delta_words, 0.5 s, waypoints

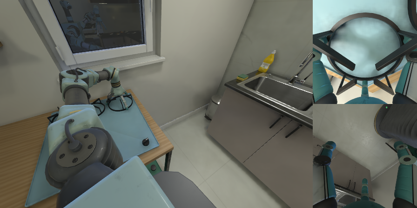R 452 255 -127, 0 100 0, -64 0 77, 142, tips 0 -82 147, 71 41 147, -71 41 147. L -269 547 662, 0 100 0, -98 0 -19, 142, tips 0 95 138, 81 -47 138, -81 -47 138. Base. Head 50 40. Camera 558, 0 65 76, 100 0 0

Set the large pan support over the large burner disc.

R right 0i500500500 L left 3 up 80 near 26 cw 2t500480508i471516510m529516510
